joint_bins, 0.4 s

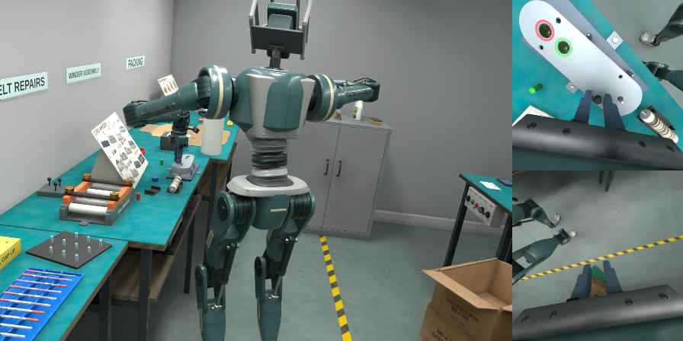R joints 113 76 -110 129 -85 88 -8, 339 -299 245, 0 0 -100, 87 -50 0, 22. L joints 56 43 -74 97 -115 86 -35, 452 201 65, 0 0 -100, -100 -6 0, 22. Torso joints 456. Base. Camera -1367 730 644, 85 -43 -30, -42 -90 12

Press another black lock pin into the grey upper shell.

128 128 128 128 128 128 128 51 131 129 130 131 131 132 129 50 128 128 128 128
